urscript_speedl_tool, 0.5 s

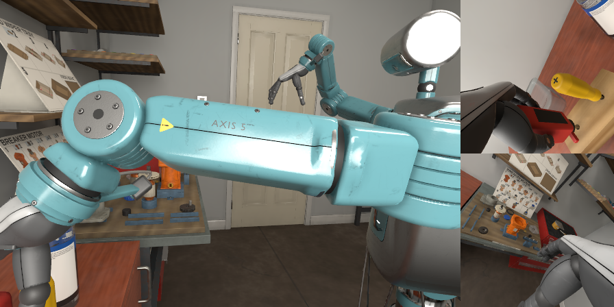R 210 -5 1037, 0 100 0, -94 0 35, 96, tips 15 -12 123, 21 106 124, 4 106 125. L -203 216 191, 2 94 -34, 100 0 4, 36, tips 15 -21 124, 21 -72 125, 4 -72 125. Base. Camera 392, 1 19 98, 100 -3 0

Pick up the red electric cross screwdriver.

speedl(in_tool([0.000, 0.000, 0.000, 0.00, 0.00, 0.00]), a=5) # right
rq_move(0) # right
set_thumb([0.000, 0.000, 0.000]) # right
set_index([0.000, 0.000, 0.000]) # right
set_middle([0.000, 0.000, 0.000]) # right
speedl(in_tool([-0.018, -0.001, -0.050, 0.00, 0.00, 0.00]), a=5) # left
rq_move(198) # left
set_thumb([0.000, 0.000, 0.000]) # left
set_index([0.000, 0.000, 0.000]) # left
set_middle([0.000, 0.000, 0.000]) # left
set_base([0.000, 0.000, 0.000])
